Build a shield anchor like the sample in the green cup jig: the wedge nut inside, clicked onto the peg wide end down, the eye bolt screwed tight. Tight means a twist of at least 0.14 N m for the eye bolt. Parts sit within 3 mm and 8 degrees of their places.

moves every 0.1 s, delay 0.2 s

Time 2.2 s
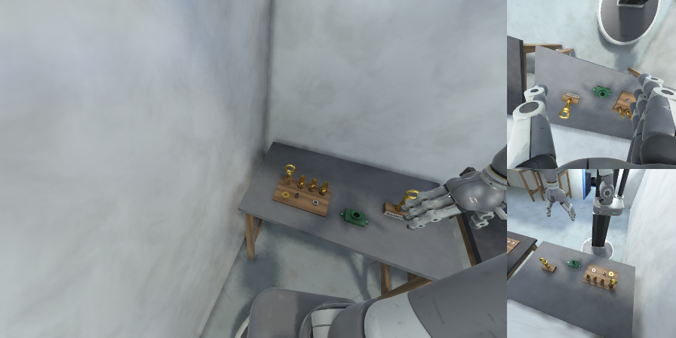C547 R638634325500600500401500512152t500408676i530591678m500590678r470591678e573529259

Ri500522488r500522488
Ri500519488r500519488
Ri500516489r500516489
Ri500512491r500512491
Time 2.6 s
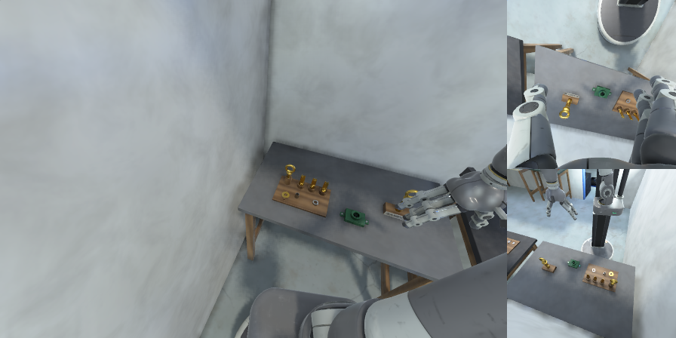C547 R638634325500600500401500512152t500407676i530613666m500590678r470613666e573529259

hold
hold
R493506507t500507500m500494500
R486512515t500512500m500488500
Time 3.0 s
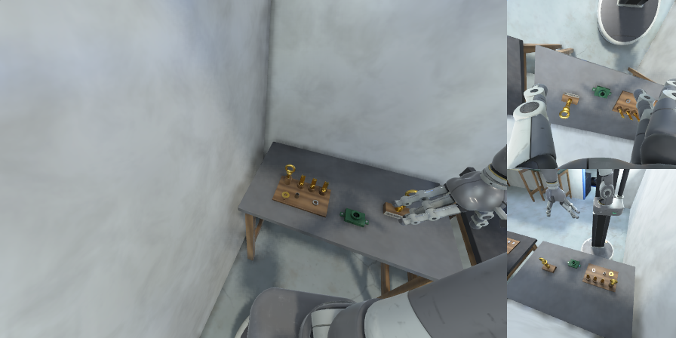C547 R638634325500600500401500512152t500407676i530623658m500590678r470623658e573529259

R479518522500501500500t500511500m500489500
R476521525500502500500t500509499m500490499
R475521526500503500500t500507499m500490499
R474522526501503501500t500507500m500489500
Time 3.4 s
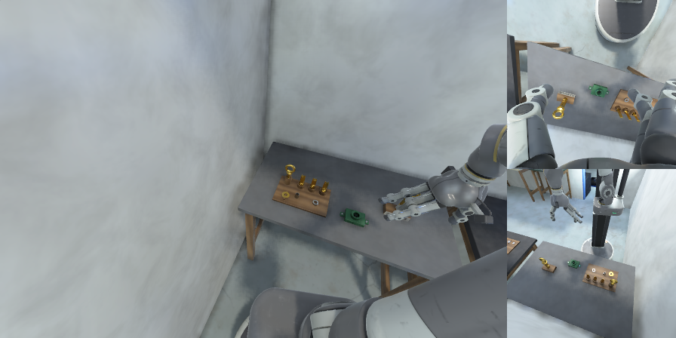C547 R630641333500600500401500514133t500420676i530623658m500576678r470623658e576530262

R475522526501503501500t500507500m500488500
R475522526500503501500t500507500m500488500
R475521526500503500500t500508500m500488500
R474521526501504500500t500508499m500488500
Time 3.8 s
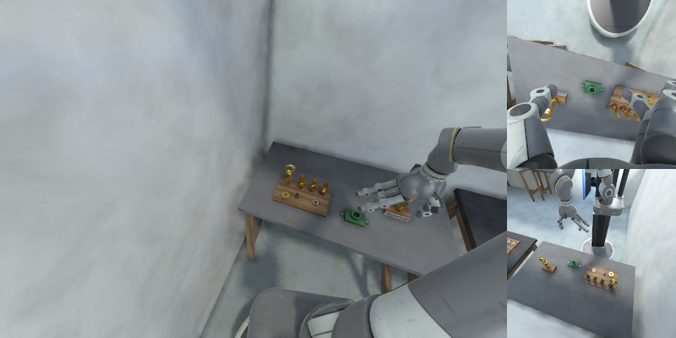C547 R619651345499600499402499519110t500428676i530623658m500562678r470623658e581533269

R474521526501504501500t500508499m500488500
R475522526501503501500t500509500m500488500
R476522527501503500500t500509500m500488500
R475522526501503500500t500510500m500488500
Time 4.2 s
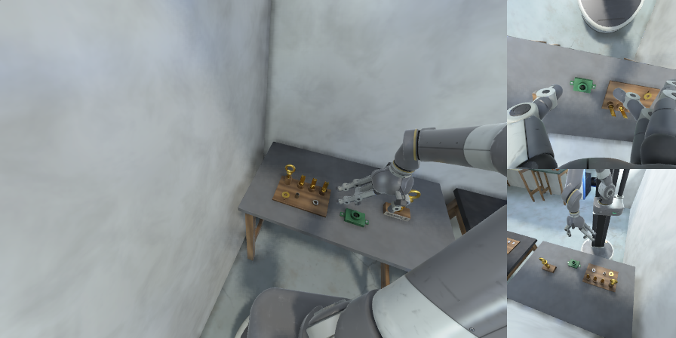C547 R607661357498600500403498525087t500437676i530623658m500547678r470623658e586537278

R474521526501503501500t500510500m500488500
R474521526501504501500t500510500m500489500
R475522526501504500500t500512500m500495500e506515525
R475522526501503500500t500512500m500496500
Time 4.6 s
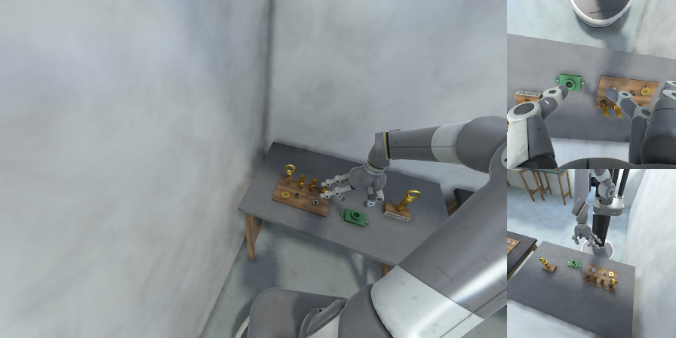C547 R596671368497600500405497530061t500448676i530623658m500533678r470623658e588543289

R475521526501503501500t500512500
R474521526501503501500t500512500
R475522526501503500500t500501500m500498500
R475522526501503500500t500502499i500499500m500493498r500499500
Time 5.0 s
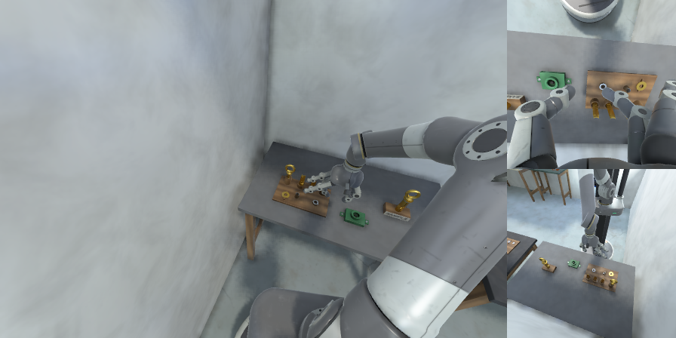C547 R584680380496600500407496535044t500462676i530623658m500529678r470623658e589550302

R475521526501504500500t500504500i500501498m500499500r500501498
R475521526501504500500m500502500
R475521526501503501500t500505500
R474522526501503501500t500501500m500499500
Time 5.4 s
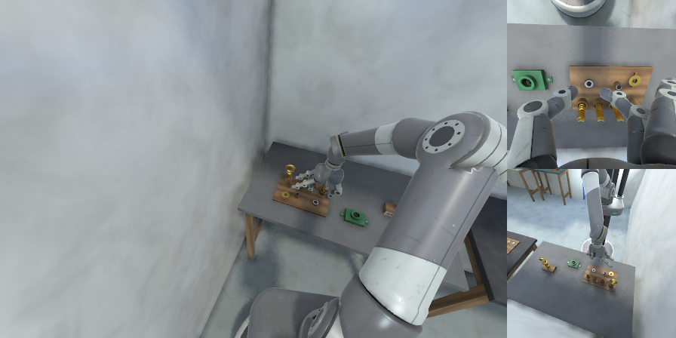C547 R574689390496600501409496540038t500465676i530619662m500526677r470619662e587557312

R475522526t500503499i500504497m500494499r500504497
R475521526501502500500t500502500i500505495m500499500r500505495
R479517522m500503500
R485513515i500503497m500504501r500503497
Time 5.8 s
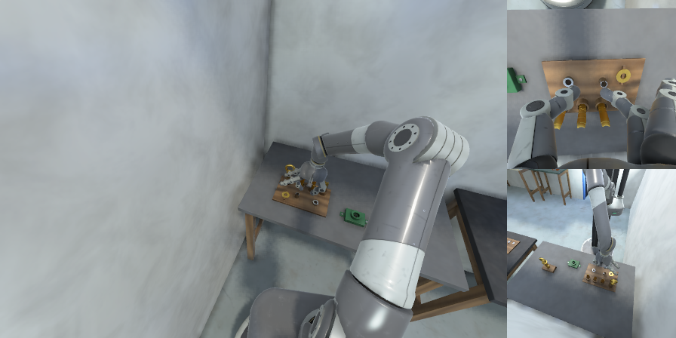C547 R561700403495600501411495545033t500468675i530622660m500525677r470622660e581569327

R492507508
hold
hold
hold
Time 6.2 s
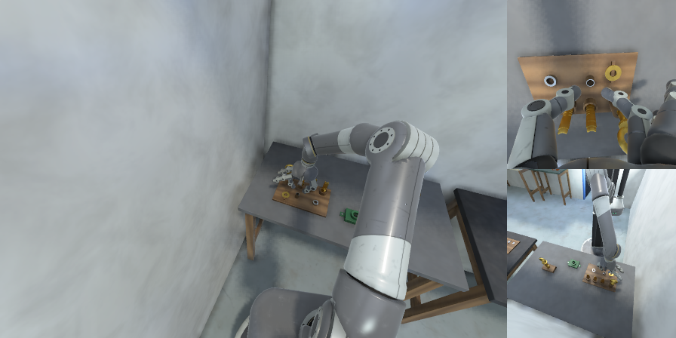C547 R557704407496600502411495545036t500469676i530625657m500529678r470625657e578573331

hold
R500509500t500503500m500497500
R500518500i500499501m500495499r500499501
R499523500i500500501m500497500r500500501
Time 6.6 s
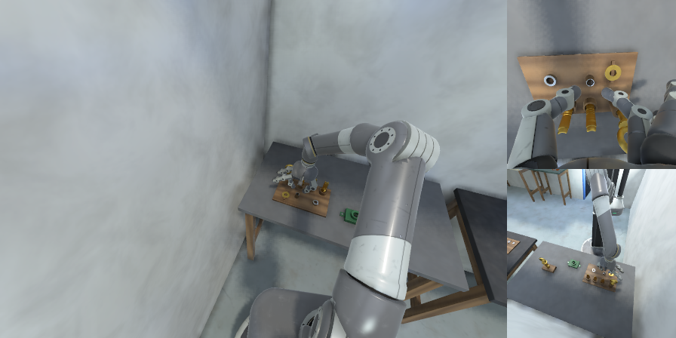C547 R557705408495600502411495545035t500470676i530625657m500528678r470625657e578574331

R500522500501500500500t500502499i500499501m500496499r500499501
R500518500t500501500i500500499m500501500r500500499
R500512500m500501500
R500506500i500504496r500504496
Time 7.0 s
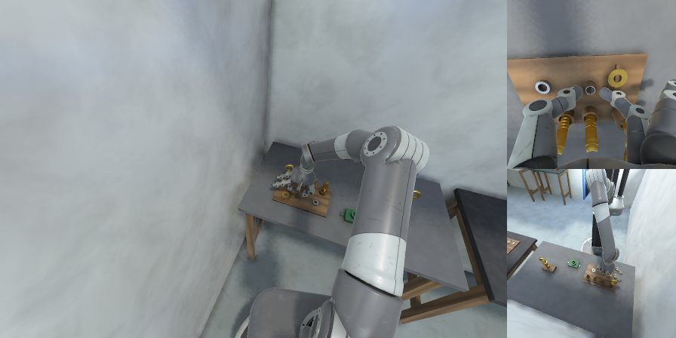C547 R557715408495600502411495545029t500472675i530622659m500524677r470622659e578580334

Ri500505496r500505496
R500500499
hold
Rt500504500i500501499m500497500r500501499
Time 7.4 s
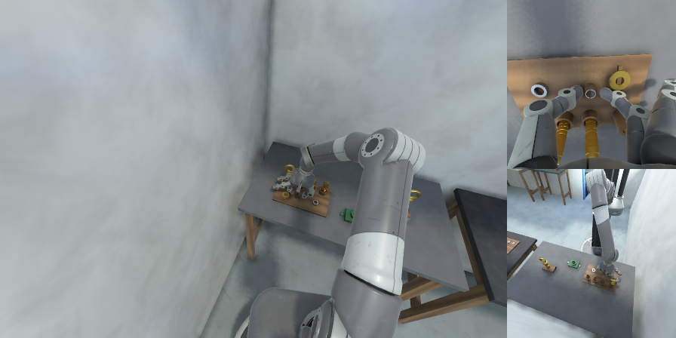C547 R557716407495600503411495545030t500472676i530624658m500525678r470624658e578581335

Rm500496500
Rt500504500
Rt500504500m500496500
Rt500504500m500496500
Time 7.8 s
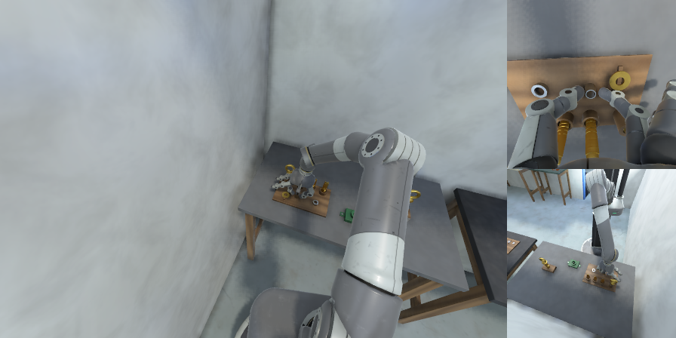C547 R557716407495600503411495545023t500476676i530625657m500522678r470625657e578581335

Rt500504500m500496500
Rt500504500m500496500
Rt500501500m500499500
Rt500503499i500498502m500495498r500498502
Rt500505498i500494505m500491497r500494505
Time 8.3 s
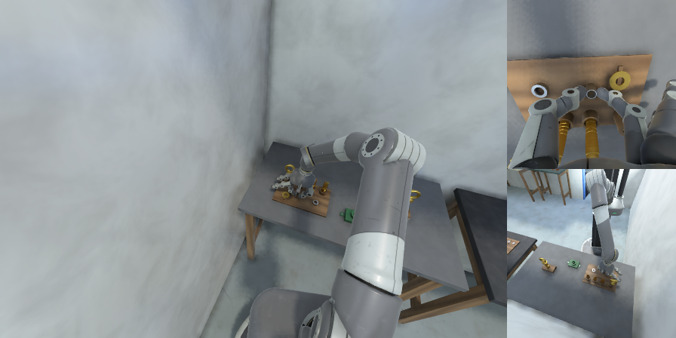C547 R557716407495600503411495545016t500479676i530625657m500519678r470625657e578580335

R500499500t500507497i500493506m500489496r500493506
R500491500i500492506r500492506
R500481500t500508497i500492506m500489496r500492506
R500467500500501500500i500492506r500492506
R500456500500502500500t500507498i500492505r500492505e501475485
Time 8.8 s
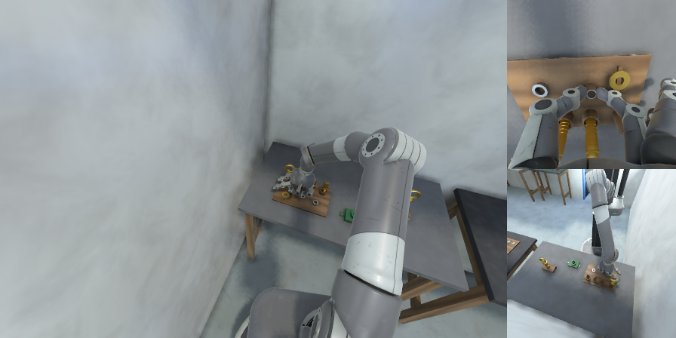C547 R557714407495600503411495545014t500480675i530616664m500518678r470616664e578578333

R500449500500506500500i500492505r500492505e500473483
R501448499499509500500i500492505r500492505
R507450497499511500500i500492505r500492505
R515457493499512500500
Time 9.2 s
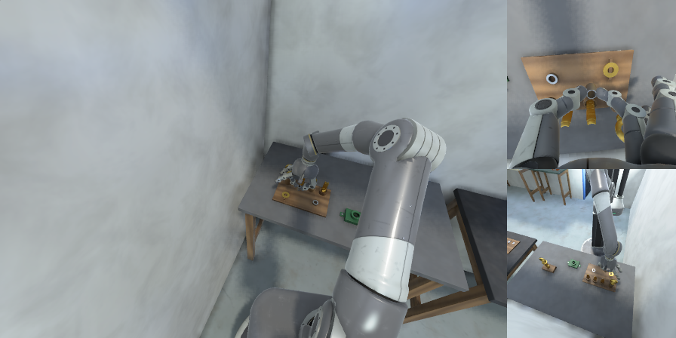C547 R557694407496600504414494550014t500480676i530607670m500517678r470607670e577566326

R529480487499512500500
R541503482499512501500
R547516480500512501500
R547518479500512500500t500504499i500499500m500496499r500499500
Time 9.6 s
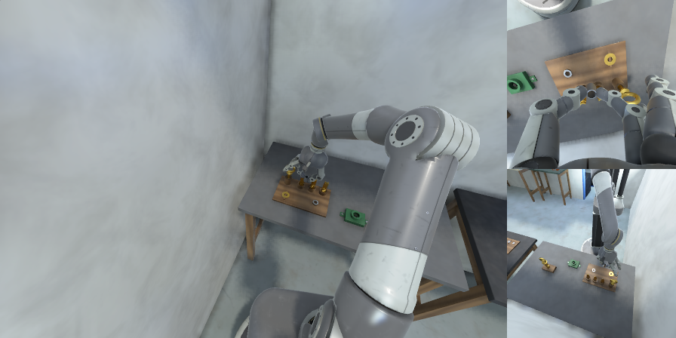C547 R567680403496600504424495565005t500483675i530600674m500512676r470600674e581558318

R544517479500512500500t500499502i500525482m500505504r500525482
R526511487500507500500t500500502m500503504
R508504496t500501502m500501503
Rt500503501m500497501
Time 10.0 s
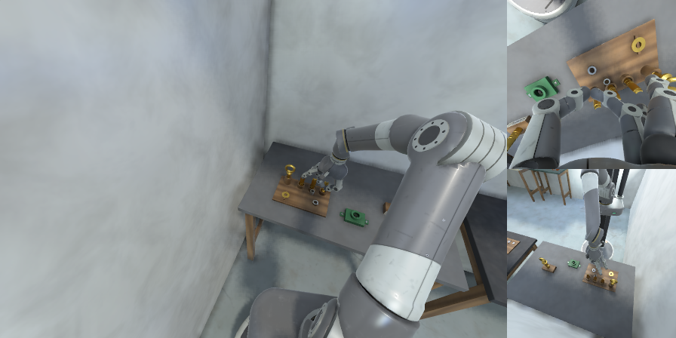C547 R586688395496600505437494577001t500486675i530612667m500510676r470612667e587558313

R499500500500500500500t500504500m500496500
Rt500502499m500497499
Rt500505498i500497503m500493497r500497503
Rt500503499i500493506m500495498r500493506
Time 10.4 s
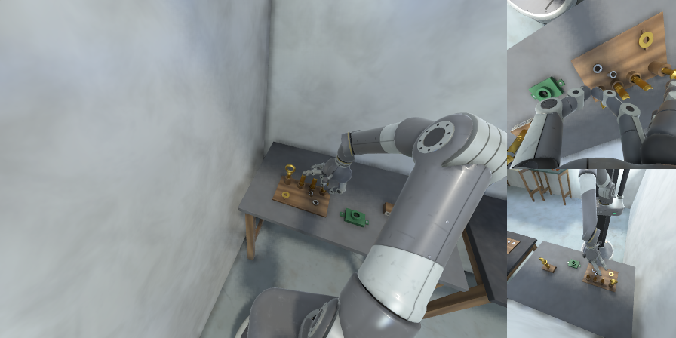C547 R587688394496600505437494578000t500488676i530624657m500509678r470624657e588558313

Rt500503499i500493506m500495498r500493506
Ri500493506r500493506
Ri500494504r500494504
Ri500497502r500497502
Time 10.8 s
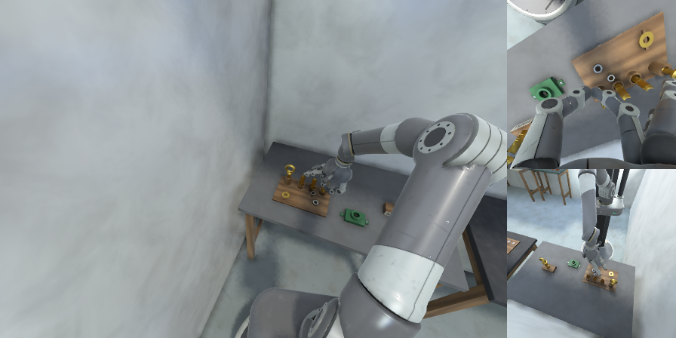C547 R587688394496600505437494578000t500488676i530618662m500508678r470618662e587558313

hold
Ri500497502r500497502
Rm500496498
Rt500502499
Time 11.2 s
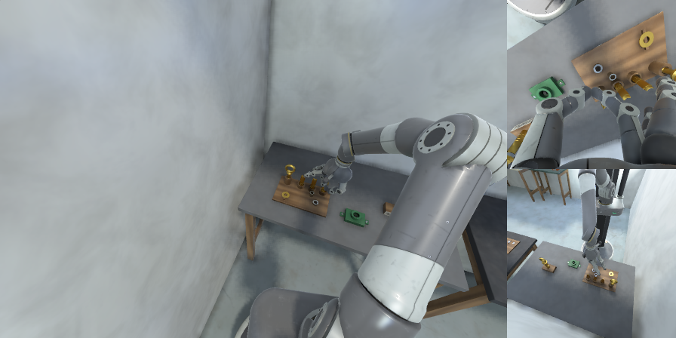C547 R587688394496600505437494578000t500488676i530614665m500508678r470614665e587558313

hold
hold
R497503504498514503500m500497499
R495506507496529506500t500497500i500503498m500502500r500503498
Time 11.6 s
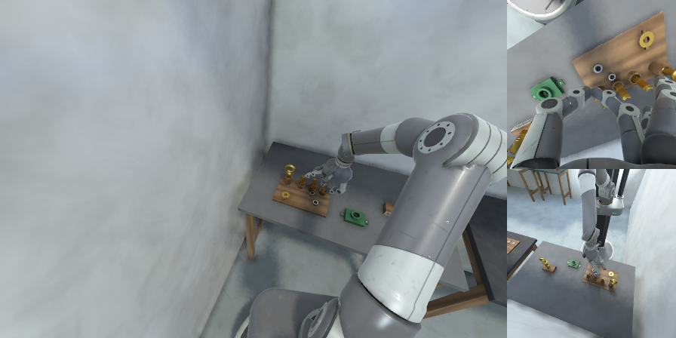C547 R587688394496600505437494578000t500488676i530611668m500508678r470611668e587558313

R495508507496537509500t500488500i500509493m500512500r500509493
R496507506497541510500t500483500i500513490m500518500r500513490
R496506505499543511500t500485500m500516500
R495505505501543512500i500506495r500506495
